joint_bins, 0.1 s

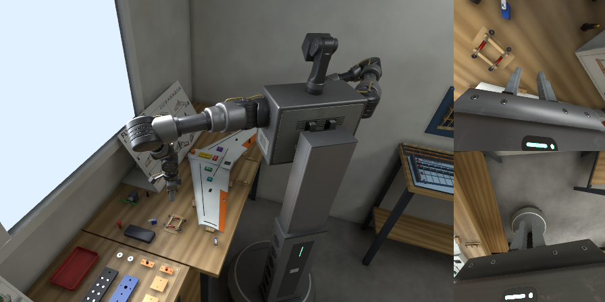R joints 95 43 -118 126 -68 -11 11, 402 -286 171, 0 0 -100, -37 -93 0, 12. L joints 70 106 -125 123 -40 -23 8, 128 561 88, 0 4 -100, 100 5 0, 33. Torso joints 912. Base. Camera -838 576 1116, 75 -21 -62, -24 -97 4

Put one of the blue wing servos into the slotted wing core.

128 128 128 128 128 128 128 27 126 134 126 116 134 141 118 76 128 128 128 128
